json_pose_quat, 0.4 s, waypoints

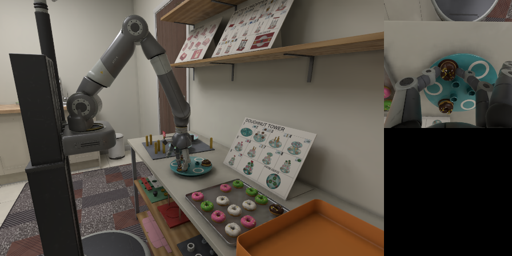R 459 -132 818, 0 0 -100, 3 100 0, 34, tips 0 -29 176, 30 122 159, 0 28 178, -30 119 162. Base. Camera 52 -991 1246, 46 85 -24, 88 -48 0
{"arm": {"position": [0.459, -0.132, 0.818], "rotation": [0.002, -0.016, -1.000, -0.002], "gripper": 0.034, "thumb": [0.000, -0.029, 0.176], "index": [0.030, 0.122, 0.159], "middle": [0.000, 0.028, 0.178], "ring": [-0.030, 0.119, 0.162]}, "base": [0.000, 0.000, 0.000]}

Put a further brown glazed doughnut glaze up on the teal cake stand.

{"arm": {"position": [0.459, -0.132, 0.815], "rotation": [0.001, -0.017, -1.000, -0.002], "gripper": 0.033, "thumb": [0.000, -0.030, 0.176], "index": [0.030, 0.123, 0.159], "ring": [-0.030, 0.124, 0.158]}}
